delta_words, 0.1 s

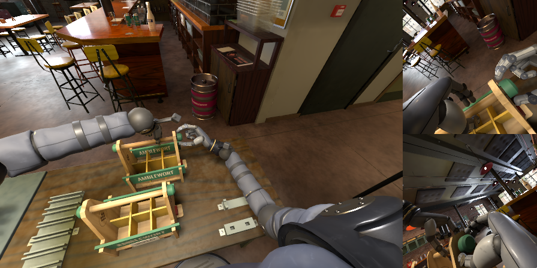R -92 482 452, -97 0 -24, -21 -51 83, 39, tips 15 20 125, 24 74 126, 7 74 126, -10 41 66, -22 39 59. L -183 474 432, 0 100 0, 23 0 -97, 24, tips 15 -27 124, 24 -67 126, 6 -66 125, -10 -40 66, -22 -39 59. Base. Camera 721, 0 72 70, 100 0 0

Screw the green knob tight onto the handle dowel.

R left 1 up 1 tipaway 25 tipleft 6 open 1t500500500m500500500l500500500 L right 0t500500500i501500500m500500500r500500500l500500500 B500500500
